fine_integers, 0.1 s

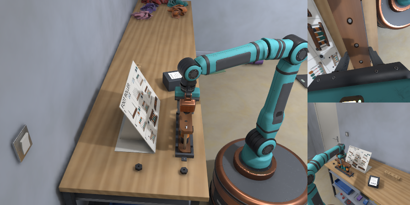R 448 341 1000, 0 0 -100, -95 -31 0, 56. Base. Camera 178 1403 1824, 31 -75 -58, -93 -38 0
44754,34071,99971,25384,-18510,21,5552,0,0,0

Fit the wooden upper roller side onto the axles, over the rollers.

44781,34059,99943,25330,-18471,128,6752,8,-12,-1
